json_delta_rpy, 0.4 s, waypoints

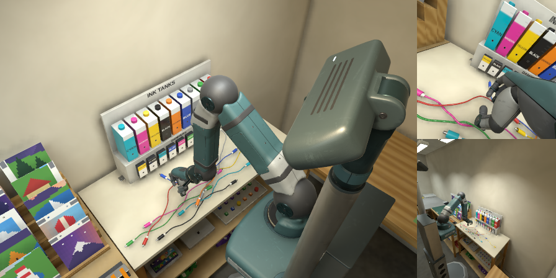R 489 59 81, 3 22 -97, 98 -22 -2, 14, tips 17 27 106, 18 67 108, 6 44 74. Base. Camera -111 531 1197, 46 -50 -74, -73 -68 1

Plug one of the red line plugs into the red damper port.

{"arm": {"position": {"x": 27.2, "y": -131.5, "z": -34.6}, "rotation": {"roll": -2.7, "pitch": -0.2, "yaw": -12.9}, "thumb": {"thumb_x": 0.1, "thumb_y": -0.5, "thumb_z": -0.1}, "index": {"index_x": -0.3, "index_y": 0.8, "index_z": -0.2}, "middle": {"middle_x": 0.0, "middle_y": 0.0, "middle_z": 0.1}}}
